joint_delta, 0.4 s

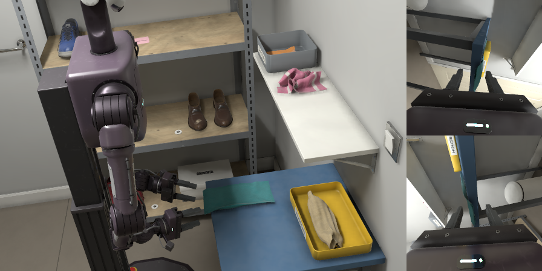R joints -2 22 -104 61 84 4 -38, 253 -70 -7, 93 34 -16, -17 0 -99, 54. L joints -2 21 -104 61 84 3 -38, 252 63 -7, 92 -34 -17, 18 0 98, 54. Torso joints 858. Base. Camera 240 -1318 1207, 4 82 -57, 99 -12 -9

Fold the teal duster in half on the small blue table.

R504501502501495498501500 L504499503500494499500500 B500500500
